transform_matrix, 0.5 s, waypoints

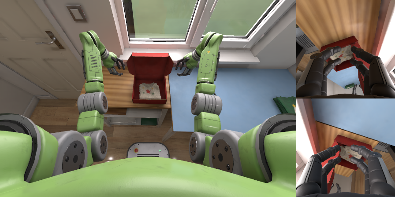R 609 -217 216, 14 33 -93, -95 -23 -22, 24, tips 18 -20 147, 18 20 146, -18 20 147, -18 -20 146. L 613 192 216, 12 -34 -93, 93 -29 22, 24, tips 19 20 147, 18 -20 147, -18 -20 147, -18 20 147. Base. Head 0 62. Camera 99 0 779, 47 0 -88, 0 -100 0
right matrix: 0.288 -0.947 0.140 0.609 -0.915 -0.229 0.331 -0.217 -0.282 -0.224 -0.933 0.216; gripper: 0.024; thumb: 0.018 -0.020 0.147; index: 0.018 0.020 0.146; middle: -0.018 0.020 0.147; ring: -0.018 -0.020 0.146
left matrix: 0.341 0.933 0.116 0.613 0.896 -0.286 -0.339 0.192 -0.283 0.220 -0.934 0.216; gripper: 0.024; thumb: 0.019 0.020 0.147; index: 0.018 -0.020 0.147; middle: -0.018 -0.020 0.147; ring: -0.018 0.020 0.147
base: 0.000 0.000 0.000
head: 0.000 1.082

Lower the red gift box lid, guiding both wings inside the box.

right matrix: 0.370 -0.924 0.098 0.623 -0.890 -0.323 0.321 -0.221 -0.265 -0.206 -0.942 0.224; gripper: 0.025; index: 0.018 0.021 0.146; middle: -0.018 0.021 0.147; ring: -0.018 -0.021 0.146
left matrix: 0.429 0.900 0.072 0.627 0.864 -0.385 -0.325 0.195 -0.265 0.201 -0.943 0.224; thumb: 0.019 0.021 0.147
